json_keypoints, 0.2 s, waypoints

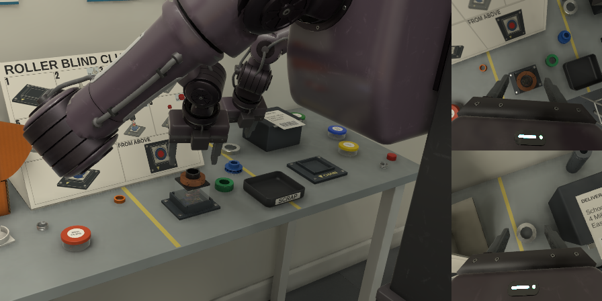R 621 -181 51, 47 -13 -88, -26 -97 0, 75. L 436 59 114, 39 -18 -91, -42 -91 0, 75. Base. Camera -384 603 594, 72 -55 -42, -58 -81 7
{"right": {"points": [564.7, -165.8, 155.9, 633.0, -135.2, 50.8, 608.2, -226.6, 50.8]}, "left": {"points": [389.6, 80.1, 222.8, 415.9, 15.7, 114.1, 455.9, 101.8, 114.2]}, "base": [0.0, 0.0, 0.000]}

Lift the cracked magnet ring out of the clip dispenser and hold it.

{"right": {"points": [564.8, -164.1, 156.0, 633.0, -133.5, 50.8, 608.3, -224.9, 50.8]}, "left": {"points": [389.3, 80.4, 223.1, 415.5, 16.0, 114.4, 455.6, 102.1, 114.5]}, "base": [0.0, -0.1, 0.000]}
